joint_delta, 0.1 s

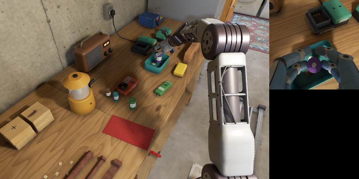R joints 56 40 80 44 32 24, 812 -601 98, 61 -24 -76, -38 -93 -1, 6, tips 18 -13 144, 18 9 142, -18 22 146, -18 -22 146. Torso joints 362. Camera 447 312 722, 36 -62 -70, -86 -51 1

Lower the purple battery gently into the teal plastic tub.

R500503503506496493499t500500500i500499500m500487497r500513496
